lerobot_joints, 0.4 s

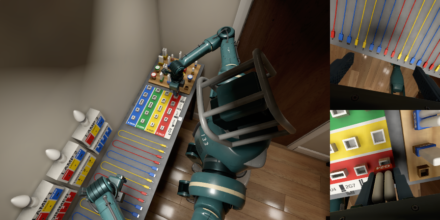R joints 97 82 -109 131 83 -80 56, 316 -322 84, 0 0 -100, -11 -99 0, 31. L joints -26 125 29 114 118 -76 37, 394 314 234, 0 0 -100, 0 -100 0, 110. Torso joints 420. Base. Camera 169 322 1045, 16 -46 -87, -96 -27 -4
{"right_j1.pos": 96.8, "right_j2.pos": 82.3, "right_j3.pos": -109.2, "right_j4.pos": 131.4, "right_j5.pos": 82.5, "right_j6.pos": -80.2, "right_j7.pos": 55.6, "right_grip.pos": 28, "left_j1.pos": -26.4, "left_j2.pos": 125.5, "left_j3.pos": 28.8, "left_j4.pos": 113.7, "left_j5.pos": 118.4, "left_j6.pos": -75.9, "left_j7.pos": 37.0, "left_grip.pos": 100, "t1.pos": 420.3, "forward.pos": 0.0, "left.pos": 0.0, "turn_left.pos": 0.0}

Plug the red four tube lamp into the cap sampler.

{"right_j1.pos": 94.4, "right_j2.pos": 81.7, "right_j3.pos": -110.4, "right_j4.pos": 130.5, "right_j5.pos": 80.0, "right_j6.pos": -77.5, "right_j7.pos": 55.8, "right_grip.pos": 0, "left_j1.pos": -26.4, "left_j2.pos": 125.4, "left_j3.pos": 28.8, "left_j4.pos": 113.7, "left_j5.pos": 118.3, "left_j6.pos": -75.9, "left_j7.pos": 37.0, "left_grip.pos": 100, "t1.pos": 420.3, "forward.pos": -0.1, "left.pos": 0.1, "turn_left.pos": 0.0}
